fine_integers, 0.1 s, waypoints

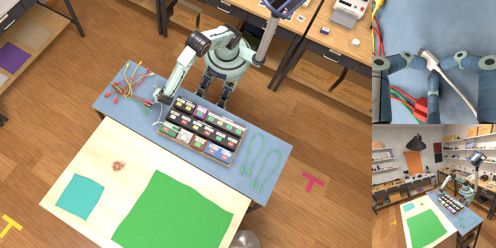R 431 -231 7, -31 -49 -82, 42 70 -58, 23, tips 0 -20 133, 17 9 132, -16 8 131. Base. Camera 1095 351 1626, -34 -18 -92, -52 85 2
43131,-23061,697,-7659,-27378,8634,2254,0,-2003,13285,1727,890,13187,-1649,805,13147,0,0,0

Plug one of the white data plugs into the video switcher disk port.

43055,-23202,347,-7638,-27355,8644,1339,0,-1390,13287,1335,760,13225,-1343,772,13271,9,-35,-2
